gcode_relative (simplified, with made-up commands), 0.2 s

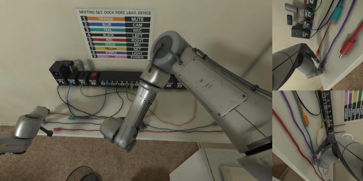R 449 -29 18, -3 -64 -77, 100 -5 0, 10, tips 16 32 134, 17 69 135, 7 47 80, -11 43 71. L 474 545 17, 2 65 -76, -100 3 0, 10, tips 15 -32 135, 17 -69 136, 7 -47 80, -11 -44 71. Base. Head 0 47. Camera 136 4 631, 68 0 -73, 0 -100 0

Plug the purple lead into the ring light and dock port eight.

T1 G91 G1 X-0.7 Y0.0 Z-3.4 A0.0 B0.0 C0.0 S9.1
T2 G91 G1 X-0.7 Y0.0 Z-3.4 A0.0 B0.0 C0.0 S10.1
